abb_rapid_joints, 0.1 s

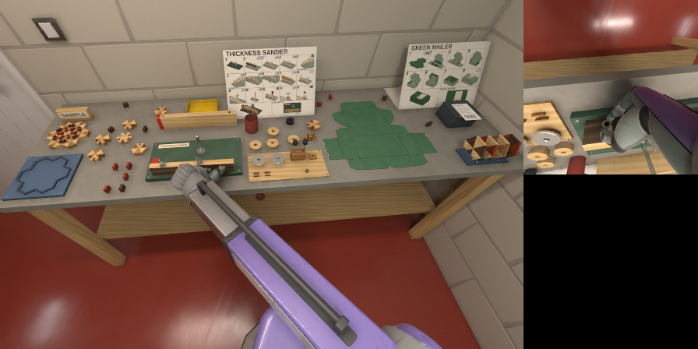R joints -61 81 157 -38 -61 -81, 519 536 44, 94 -22 -26, -17 37 -91, 0, tips 16 33 122, 16 63 122, 7 33 74, -8 30 67, -17 31 59. Torso joints 649. Base. Camera 25 198 780, 57 20 -80, 33 -94 0
MoveAbsJ [-61.1,80.5,156.8,-38.4,-61.3,-81.4], vmax, fine, tool0;
g_MoveTo 0.0;
Set_thumb [16.0,33.0,122.3];
Set_index [15.8,63.2,122.4];
Set_middle [6.7,32.6,73.8];
Set_ring [-8.0,29.6,66.8];
Set_little [-17.4,30.6,58.8];
Set_torso [648.7];
Set_base [0.0,0.0,0.0];

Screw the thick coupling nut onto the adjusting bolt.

MoveAbsJ [-59.9,81.0,147.2,-34.5,-58.4,-81.4], vmax, fine, tool0;
g_MoveTo 1.0;
Set_thumb [16.0,33.1,122.0];
Set_index [15.8,65.1,122.4];
Set_middle [6.7,32.1,73.1];
Set_ring [-8.2,29.7,65.8];
Set_little [-16.5,30.6,58.7];
